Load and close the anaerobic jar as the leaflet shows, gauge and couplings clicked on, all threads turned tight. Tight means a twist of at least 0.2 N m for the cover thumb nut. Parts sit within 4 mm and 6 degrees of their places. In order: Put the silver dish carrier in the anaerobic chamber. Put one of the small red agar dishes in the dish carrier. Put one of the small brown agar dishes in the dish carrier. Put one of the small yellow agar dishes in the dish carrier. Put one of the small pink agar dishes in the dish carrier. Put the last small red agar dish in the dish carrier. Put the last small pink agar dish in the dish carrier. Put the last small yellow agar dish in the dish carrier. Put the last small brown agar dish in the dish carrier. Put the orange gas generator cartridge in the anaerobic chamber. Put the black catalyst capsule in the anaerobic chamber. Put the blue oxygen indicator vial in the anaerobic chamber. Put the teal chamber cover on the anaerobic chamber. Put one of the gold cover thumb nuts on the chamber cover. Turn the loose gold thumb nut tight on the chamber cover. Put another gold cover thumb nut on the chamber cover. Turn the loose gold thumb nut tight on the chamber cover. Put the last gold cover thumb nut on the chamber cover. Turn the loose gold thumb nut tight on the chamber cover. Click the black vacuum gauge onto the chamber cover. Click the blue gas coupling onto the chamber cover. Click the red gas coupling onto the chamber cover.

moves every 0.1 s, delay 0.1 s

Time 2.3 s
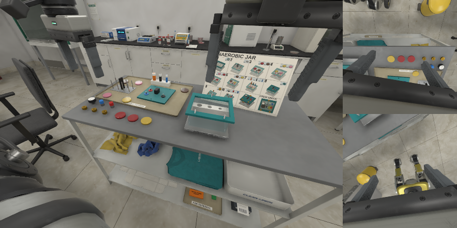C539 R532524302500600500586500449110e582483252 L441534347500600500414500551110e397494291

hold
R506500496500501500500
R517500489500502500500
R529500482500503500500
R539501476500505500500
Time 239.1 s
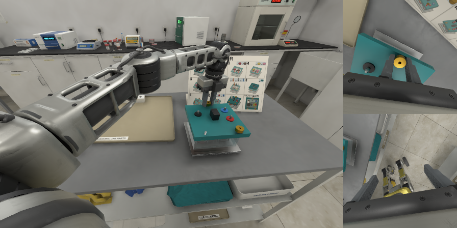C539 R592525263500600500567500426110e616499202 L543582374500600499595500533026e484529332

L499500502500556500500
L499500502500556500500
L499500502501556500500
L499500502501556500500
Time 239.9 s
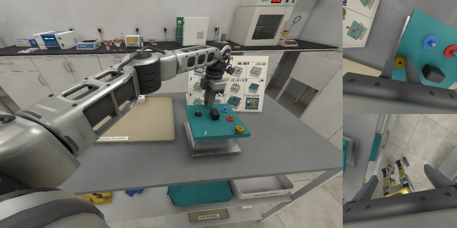C539 R592525263500600500567500426110e616499202 L543582374499600500512500401026e485529332

L499500502500556500500
L499500502500556500500
L499500502500556500500
L499500502500556500500
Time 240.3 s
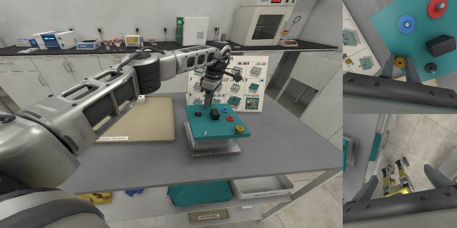C539 R592525263500600500567500426110e616499202 L543582374500600500434500425026e484529332

L499500502500556500500
L499500502500556500500
L499500502500556500500
L499500502500556500500
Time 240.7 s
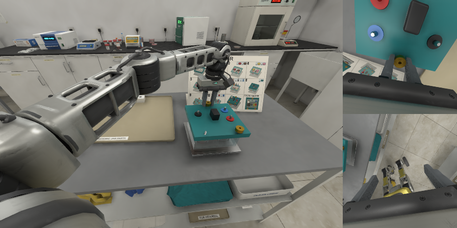C539 R592525263500600500567500426110e616499202 L543582374500600500400500499026e484529332

L499500502500556500500
L499500502500553500500
L499500502500533500500
L499500502500512500500
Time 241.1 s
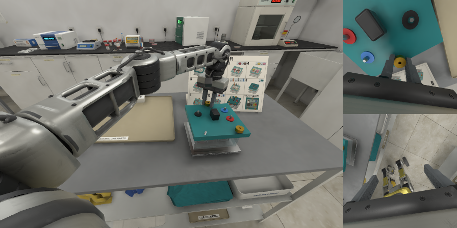C539 R592525263500600500567500426110e616499202 L543582374500600500428500569026e484530332

hold
hold
L499500502500475500510
L499500502500450500507
